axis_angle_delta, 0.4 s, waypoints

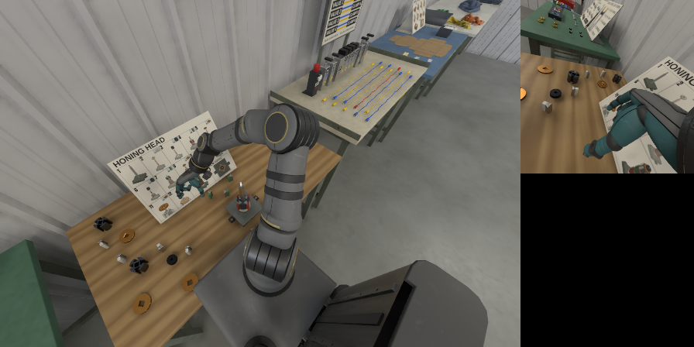R 421 24 162, -26 18 -95, 66 75 -4, 47, tips 13 -2 105, 12 79 106, 5 37 62. Base. Camera -8 105 762, 42 -43 -80, -72 -70 0

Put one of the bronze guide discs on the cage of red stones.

position: -1.0 16.7 0.1; rotation: -0.08 -0.22 0.97 22.2; gripper: 4.7; thumb: 0.0 0.0 0.0; index: 0.0 0.0 0.0; middle: 0.0 0.0 0.0
base: 0.0 0.0 0.0
